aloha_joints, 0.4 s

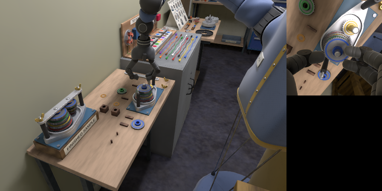R joints 120 32 -114 124 -71 14 -19, 633 -115 146, 4 -1 -100, -95 -30 -4, 35, tips 0 -29 159, 15 28 161, -15 28 161. Torso joints 644. Base. Camera 468 725 656, 15 -80 -58, -98 -19 0
[2.092, 0.563, -1.997, 2.158, -1.231, 0.245, -0.331, 0.23, 0.000, -0.029, 0.159, 0.015, 0.028, 0.161, -0.015, 0.028, 0.161, 0.644, 0.000, 0.000, 0.000]

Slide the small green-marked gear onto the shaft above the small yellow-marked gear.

[2.056, 0.581, -2.064, 2.002, -1.218, 0.245, -0.470, 0.23, 0.000, -0.030, 0.159, 0.015, 0.028, 0.160, -0.015, 0.028, 0.161, 0.645, 0.000, 0.000, 0.000]
